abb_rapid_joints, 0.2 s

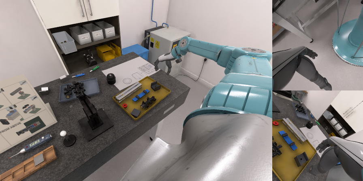R joints -15 80 10 69 105 -49 -37, 393 -650 1012, -2 0 -100, 100 8 -2, 64, tips 15 7 125, 21 86 126, 4 87 126. L joints -26 30 -32 64 -1 -17 43, 9 325 582, -47 0 -88, -88 0 47, 96, tips 15 12 123, 21 -106 124, 4 -106 125. Torso joints 415. Base. Head -48 45. Camera 90 -61 1474, 47 -53 -71, -74 -67 0
T_ROB_R: MoveAbsJ [-14.6,80.2,10.5,68.8,105.1,-48.7,-37.5], vmax, fine, tool0;
T_ROB_R: g_MoveTo 64.4;
T_ROB_R: Set_thumb [15.2,7.3,124.6];
T_ROB_R: Set_index [21.1,86.5,125.6];
T_ROB_R: Set_middle [4.3,86.9,125.5];
T_ROB_L: MoveAbsJ [-26.4,29.6,-32.1,64.1,-1.0,-17.0,43.4], vmax, fine, tool0;
T_ROB_L: g_MoveTo 96.0;
T_ROB_L: Set_thumb [15.2,12.0,123.1];
T_ROB_L: Set_index [21.2,-105.7,124.2];
T_ROB_L: Set_middle [4.1,-106.2,125.3];
Set_torso [415.0];
Set_base [0.0,0.0,0.0];
Set_head [-48.1,45.0];

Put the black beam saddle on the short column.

T_ROB_R: MoveAbsJ [-6.4,79.3,-4.7,72.2,94.2,-37.2,-16.8], vmax, fine, tool0;
T_ROB_R: g_MoveTo 64.6;
T_ROB_R: Set_thumb [15.3,7.1,124.6];
T_ROB_R: Set_index [21.1,86.6,125.6];
T_ROB_R: Set_middle [4.6,86.6,125.6];
T_ROB_L: MoveAbsJ [-26.5,29.6,-32.0,64.1,-1.0,-17.0,43.4], vmax, fine, tool0;
Set_base [0.2,0.0,0.0];
Set_head [-48.2,45.1];
